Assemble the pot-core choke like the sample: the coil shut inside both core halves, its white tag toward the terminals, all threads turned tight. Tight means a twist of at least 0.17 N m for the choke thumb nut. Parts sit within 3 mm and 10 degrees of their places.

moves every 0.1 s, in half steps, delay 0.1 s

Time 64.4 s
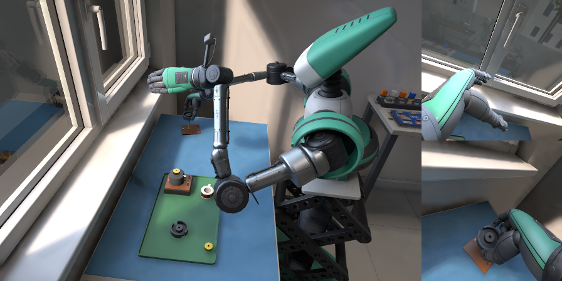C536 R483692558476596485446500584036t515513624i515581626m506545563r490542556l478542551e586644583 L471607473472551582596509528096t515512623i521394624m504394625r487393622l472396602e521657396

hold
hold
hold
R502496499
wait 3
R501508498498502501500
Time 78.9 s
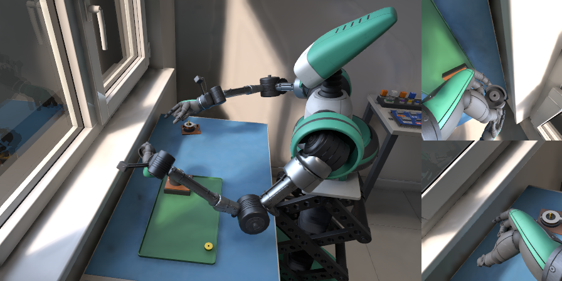C536 R465671513432542440447529580060t515496625i515597626m506544574r490540566l479539559e579658573 L452663449474496596508400498034t515486624i515418625m506455563r490458556l478458551e540685402

R452450400466468531500e466522458 L452446569554500484500e470474539
R452450398467470529500e459518450 L464458553538500488500e478478517
R451450396469472528500e454514439 L476470532523500493500e485484500
R453454401474476525500e451510436 L490486514510498497500e494492494
R456462411479482519500e455504434 L497496503
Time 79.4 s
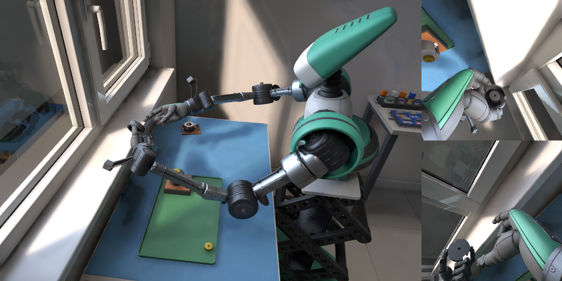C536 R453657485446504416421532552060t515496625i515597626m506544574r490540566l478539560e569662562 L442651462472465589497407462034t515486624i515418625m506455563r490458556l478458551e533679411

R467474435485488513500 L500500500500500500500
R478486456492492507500
R490494480
R498498492499500502500
hold
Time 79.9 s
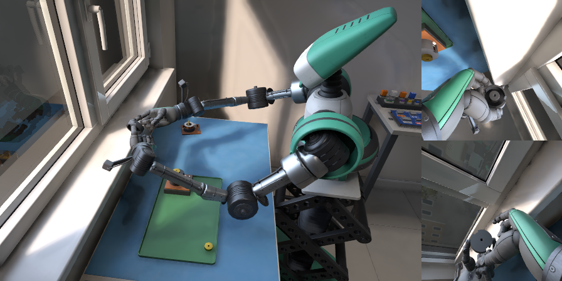C536 R447651472454492412414529542060t515496625i515597626m506544574r490540566l478539560e561661550 L442651462472464589497408462034t515486624i515418625m506455563r490458556l478458551e532679411

R500500500
hold
R498498494t500504500i500496500
R498496486500502500500
R494494479
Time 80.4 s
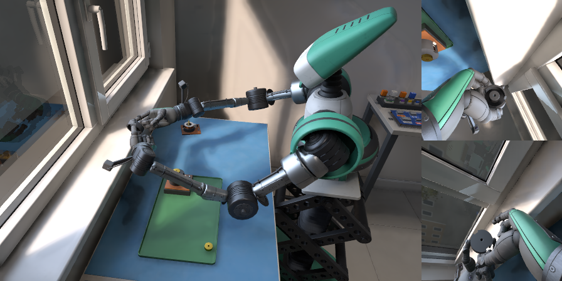C536 R447651471453492412414529543055t515499625i516594626m506544574r490540566l478539560e561663548 L442651462472464589497408462034t515486624i515418625m506455563r490458556l478458551e532679411

R487496473t500503500i500497500
R485496473t500503500i500497500
R488496474t500503500i500497500
R492496481t500503500i500497500
R495498489t499503500i499497500
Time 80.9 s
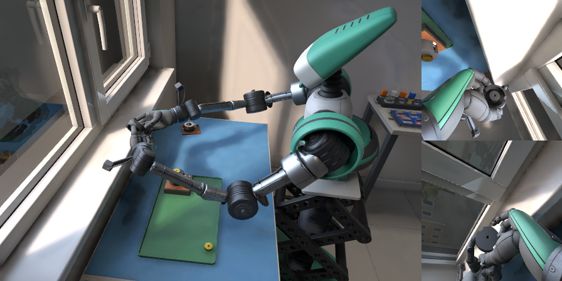C536 R444650465453492412415529543049t515503625i516590626m506544574r490540566l478539560e558662543 L442651462472464589497408462034t515486624i515418625m506455563r490458556l478458551e532679411

Ri499497500
Rt500503500i500497500
Ri500497500
Rt500503500i500497500
Rt500503500i500497500
Ri500497500
Rt500502500i500496500
Rt500503500
R499498498501500502500i500500499
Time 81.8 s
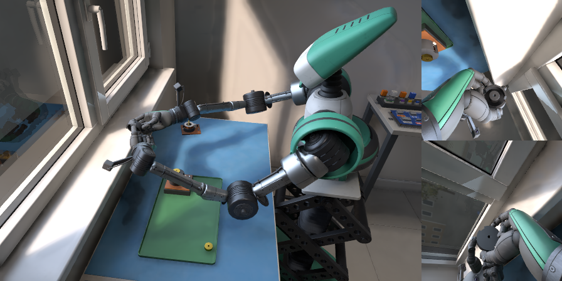C536 R443650464453492412415529543039t515509625i515582626m506544574r490540566l478539560e557662541 L442651462472464589497408462034t515486624i515418625m506455563r490458556l478458551e532679411

Rt500503500
Rt500501500i500498500
Rt501506499i501492500m500500499r500500499l501501498
Rt501512499i501486499m500500497r500500497
Rt501514499i501486499l501500497
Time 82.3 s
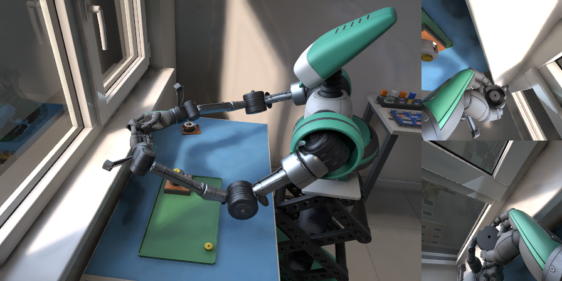C536 R443650464453492412414528543036t515511624i515581625m506544573r490540565l479539559e557662541 L442651462472464589497408462034t515486624i515418625m506455563r490458556l478458551e532679411

Rt501515498i501484498m500500497r500500497l501500497
Rt501515498m500500497r500500497
Rm500500497r500500497l500500498
Rm500500497r500500497l500500498 Lt500487498i502514499r500499500
Lt500494500i501506500
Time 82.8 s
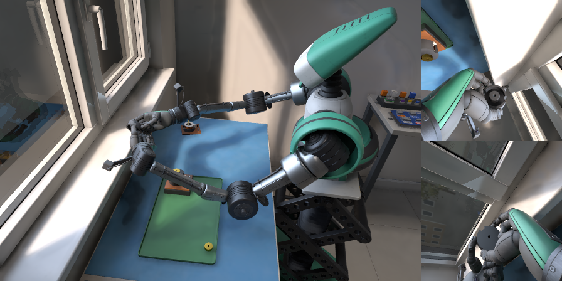C536 R443650464453492412414528543035t515512624i515580625m506544568r490540560l479539555e557662541 L442651462472464589497408462034t515486624i515418625m506455563r490457556l478458551e532679411

Rm500500497r500501497l500501498 L499500498t500501500i500499500r500501500
Lr500501500
R502500501m500500497l500501498 L501500498t500502500i500499500
R507502508502500499500 L503502491t500502500i500498500
R511506522503502497500m500501498r500501499l500501499 L509506483t500504500i500497500
R520516546511502495500e518492551 L522514464490500501500t500508500i500493500m500501505r500501504l500502504
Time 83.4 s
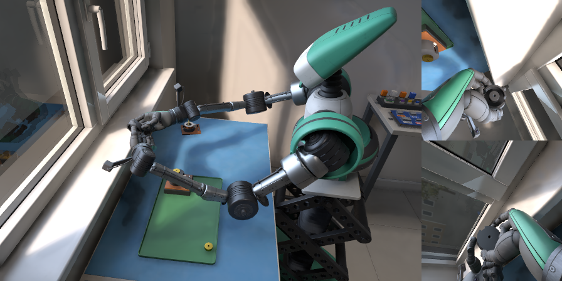C536 R444650465453493412415528544035t515512624i515580625m506544564r490541557l478541552e558663543 L442651461472464589497408462039t515488624i515414625m506455563r490458556l478458551e533680410

R532526572519502492500e528482577 L539524442477500501500i500494500m500502507l500501503
R543532593526504488500r500501499l500501499e538472595 L559532425463502501500i500498500m500502508r500501507l501502506
R549536604531504484500e545464597 L573538419451504503500m500500506r500501505
R552540609536504483500e549454592 L579540417440504504500m500499504r500501504l500500503e538502405
R552540609540506481500e551448583 L579540417434506504500i500501500m500499503r500500502l500500502e542478372
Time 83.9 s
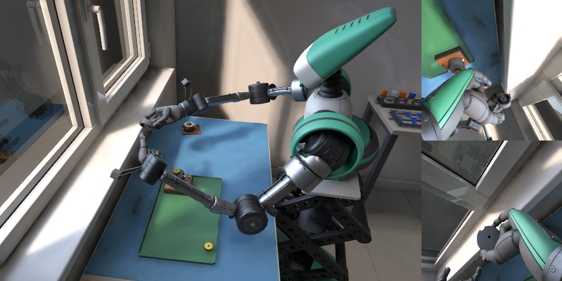C536 R452659484450512414419527551035t515512624i515580625m506545563r490542556l478542551e565658560 L453659447473487595497401485047t515496625i515409625m506458571r490459563l479461557e539683398

R552540607542506479500 L578540421432506504500r500500502l500500502e546450352
R550542608544506478500 L577540424432506502500e547430354
R548540609545506478500 L574538429430506503500e546418377
R550544608545506478500 L574540433430506503500e544412397
R550542608544506478500 L572540436432504502500e544400411
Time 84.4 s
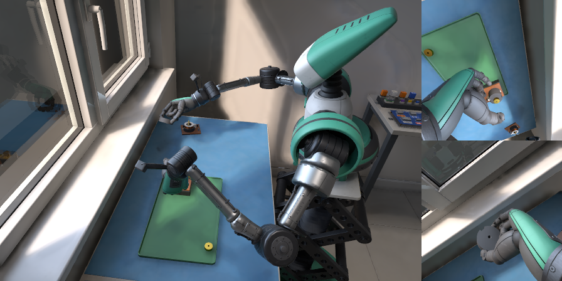C536 R465672512451551429426519565035t515512624i515580625m506545563r490542556l478542551e578646577 L473671426475542587501410544048t515496624i515410625m506457574r490460566l478461559e551671364

R550548608543506476500 L574544435431504500500e541408429
R547544607542506479500 L574544433432504502500
R547550605538504480500 L576548433432506502500
R543548598533504484500 L577552432434504502500
R540546588527504487500 L579556430435504501500
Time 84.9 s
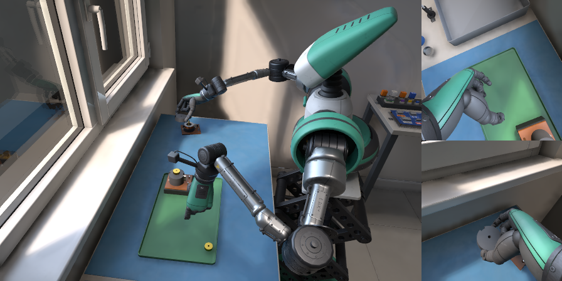C536 R478687544461582459433505574035t515512624i515580625m506545563r490542556l478542551e592641586 L494685406476587543507458590048t515496624i515410625m506457574r490460566l478461559e564651347

R531538566520504492500 L572556434444502502500
R519528540513502494500 L563554441453502502500
R508516519 L545546455467500502500
Rt500515499r499501500 L525536473479500500500
L510522486
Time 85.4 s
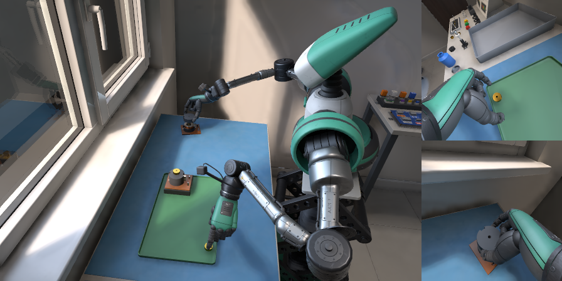C536 R484695557465589470434499575035t515512624i515580625m506545563r490542556l478542551e596642587 L509698391475597507510496599048t515496624i515410625m506457574r490460566l478461559e573652345

hold
hold
hold
R500498500 L500502500t500497500i500504500
R498500501498502501500 L498506499498500501500t500496500i500505500
